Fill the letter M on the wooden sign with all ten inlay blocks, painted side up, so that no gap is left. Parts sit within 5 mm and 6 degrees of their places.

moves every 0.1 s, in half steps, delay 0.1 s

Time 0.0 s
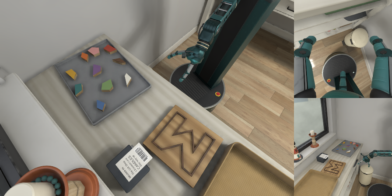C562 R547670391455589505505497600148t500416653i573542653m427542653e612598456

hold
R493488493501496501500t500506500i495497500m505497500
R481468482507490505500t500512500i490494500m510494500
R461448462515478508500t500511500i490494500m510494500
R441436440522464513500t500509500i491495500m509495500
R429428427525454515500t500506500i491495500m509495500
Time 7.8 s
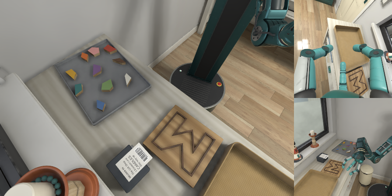C562 R640584290514564425403491475061t500461652i534519652m467519652e614597370

R494500501 B505500503
B515500499
B529500499
B541500500
B552500500
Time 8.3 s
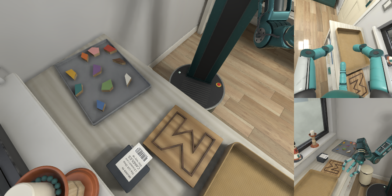C562 R641583286515564425404491473061t500461652i534519652m467519652e613597365

B559500500
B563500500
B564500500
B561500500
B555500501
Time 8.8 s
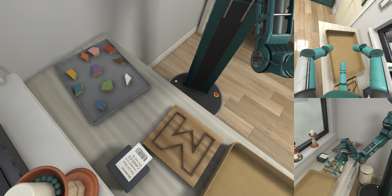C562 R629584256516564425404492473061t500461652i534519652m467519652e601597336

B546500501
B536500500
R503496506500500500500 B522500500
B509500499
B501500496
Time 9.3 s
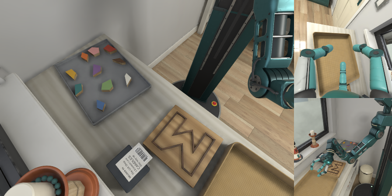C562 R621585235516565425404492473061t500461652i534519652m467519652e593597316

B499500490
B499500482
B500500474
R495502497 B500500467
B500500461
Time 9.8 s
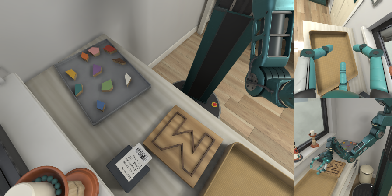C562 R613584235512564425403492477061t500461652i534519652m467519652e589597316

B500500455
R499498502 B500500449
B500500444
B500500438
B500500433
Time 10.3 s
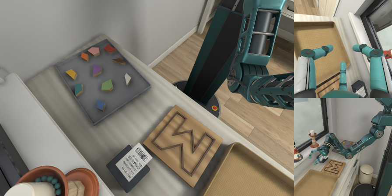C562 R584584235499564424401492494061t500461652i534519652m467519652e574597319

B500500429
B500500425
B500500422
R498500501 B500500418
B500500416
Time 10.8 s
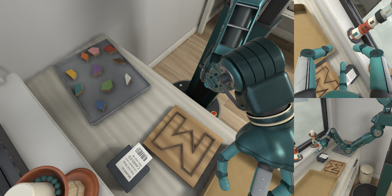C562 R541584244479565426402492521061t500461652i534519652m467519652e554597328

B500500414
B500500413
B500500413
B500500413
B500500413
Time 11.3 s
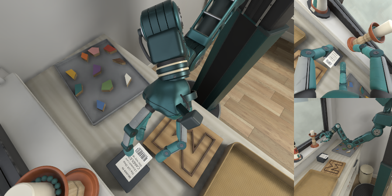C562 R495584269457565437414492550061t500461652i534519652m467519652e533597345

B500500414
B500500417
B500500420
B500500422
B500500426
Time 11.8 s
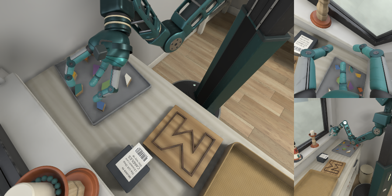C562 R459584307440565453433492574061t500461652i534519652m467519652e519597367

B500500430
B500500435
B500500440
R502500498 B500500445
B500500451
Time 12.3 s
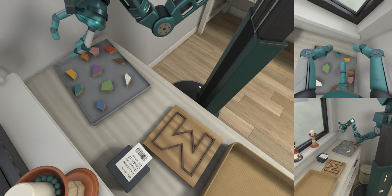C562 R440584345430565469453492588061t500461652i534519652m467519652e513597388

B500500457
R500500498 B500500464
B500500471
B500500478
B500500485
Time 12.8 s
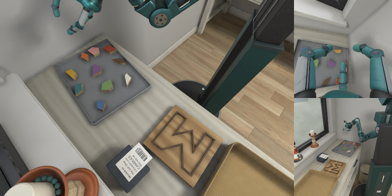C562 R434584369426564480467492594061t500461652i534519652m467519652e512597401

R500500498 B500500492
hold
hold
hold
R500502500
R500512500e500512500
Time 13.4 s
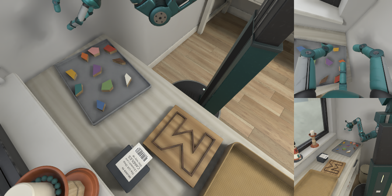C562 R433584373426564482470492595061t500461652i534519652m467519652e512597403

R500526500e500526500
R500538500e500538500
R500548500e502546502
R500556500e506552501
R500550500e504548502
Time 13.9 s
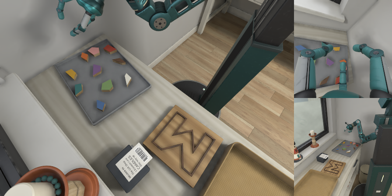C562 R433592373426565482470492595061t500461652i534519652m467519652e513604403

R500540502e500542502
R500538502e498540500
R500540502e498542500
R500542500e498542500
R500544500e500544500
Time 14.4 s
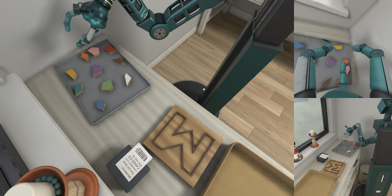C562 R433605373426564482470492595061t500461652i534519652m467519652e513616403

R500546500e500544500
R500544500e500544500
R500540500e500542500
R500540500e498540500
R500536500e496538500
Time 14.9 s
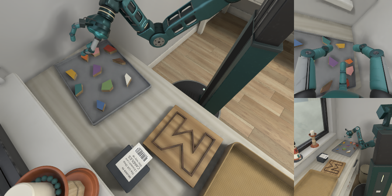C562 R433616373426564482470492595061t500461652i534519652m467519652e513628403

R500526500e494532501
R500512500e496518500
hold
hold
hold
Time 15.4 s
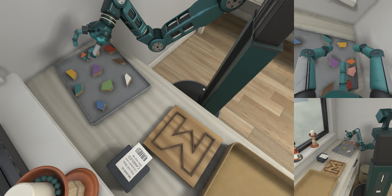C562 R433622373426564482470492595061t500461652i534519652m467519652e512634403

hold
R488518483506486503500t500497500i503502500m497502500
R476536464515472506500
R462554444521456512500t500497500
R454568429526444515500
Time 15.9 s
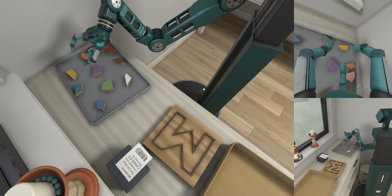C562 R430627368426563477458484589066t500459652i536521652m464521652e512634402

R453582423526442517500
R460584426524446517500
R474572446518462514500
R487554471511478509500
R495528490
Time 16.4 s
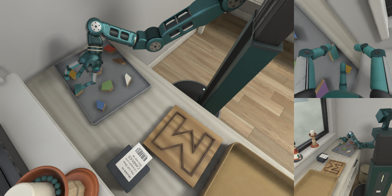C562 R420646350432560458429461558067t500458652i536521652m464521652e508627396

R498508498
hold
R500500500
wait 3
R489508505500502500500
R477518511
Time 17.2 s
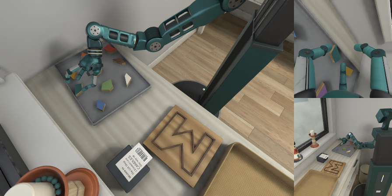C562 R419648350433560457428460557067t500458652i536521652m464521652e508627395

R477528511500504500500
R485534508
R490534501
R490530497
R494522497
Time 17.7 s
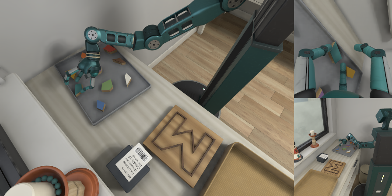C562 R415656351432560459429460558067t500458652i536521652m464521652e506624396

R498516498
hold
R502504500
hold
hold
